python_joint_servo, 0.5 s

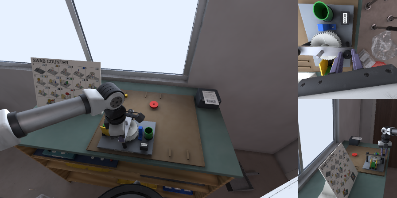R joints -69 109 84 139 73 79 -147, 550 -19 119, 0 0 -100, -97 23 0, 24. Torso joints 619. Base. Head -20 43. Camera 248 -28 596, 68 -25 -69, -34 -94 0
arm.servo_j([-1.199, 1.899, 1.474, 2.431, 1.282, 1.383, -2.560])
arm.gripper.move(0.024)
torso.move(0.619)
base.move(0.000, 0.000, 0.000)
head.move(-0.350, 0.758)

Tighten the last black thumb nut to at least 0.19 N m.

arm.servo_j([-1.185, 1.775, 1.429, 2.432, 1.335, 1.500, -1.531])
arm.gripper.move(0.016)
head.move(-0.352, 0.758)
